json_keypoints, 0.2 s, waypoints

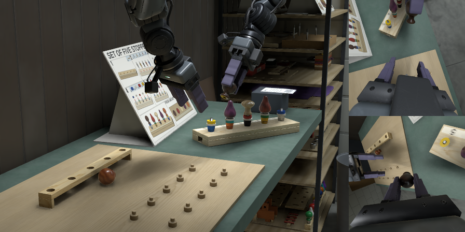R 405 34 185, 5 59 -81, 20 -80 -57, 36. L 417 180 160, -3 -57 -82, -99 14 -6, 61. Base. Camera -398 1196 439, 63 -74 -23, -76 -65 -1
{"right": {"points": [399.2, -37.1, 281.2, 399.5, 55.9, 200.4, 410.8, 11.7, 168.7]}, "left": {"points": [420.3, 248.6, 259.2, 376.6, 186.0, 158.2, 456.5, 175.0, 162.8]}, "base": [0.0, 0.0, 0.000]}

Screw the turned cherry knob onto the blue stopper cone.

{"right": {"points": [400.8, -66.8, 286.5, 400.9, 3.1, 188.5, 410.7, -12.0, 179.8]}, "left": {"points": [428.4, 286.6, 252.6, 386.7, 243.1, 141.2, 462.9, 219.1, 151.2]}}
